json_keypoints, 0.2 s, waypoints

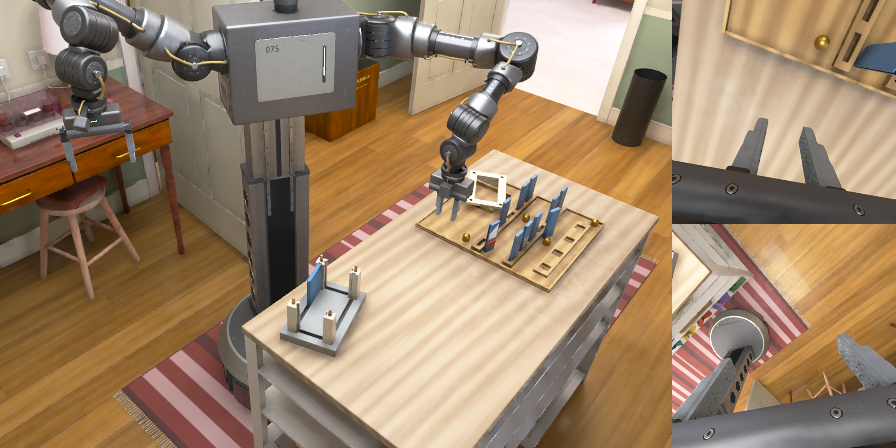R 344 -506 445, 0 0 -100, 0 -100 0, 110. L 412 349 153, 0 -1 -100, 82 58 0, 35. Base. Camera 1561 -447 1141, -74 30 -61, 35 94 3
{"right": {"points": [344.2, -505.9, 564.7, 344.1, -440.8, 444.8, 344.0, -570.8, 444.6]}, "left": {"points": [411.4, 350.1, 272.8, 434.3, 365.2, 152.8, 389.2, 333.2, 152.9]}, "base": [0.0, 0.0, 0.000]}

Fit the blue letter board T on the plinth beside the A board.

{"right": {"points": [344.0, -506.4, 564.9, 344.0, -441.3, 445.0, 344.0, -571.3, 444.9]}, "left": {"points": [399.4, 406.3, 270.9, 422.7, 421.6, 150.9, 376.5, 391.2, 150.8]}, "base": [-0.1, 0.0, 0.000]}
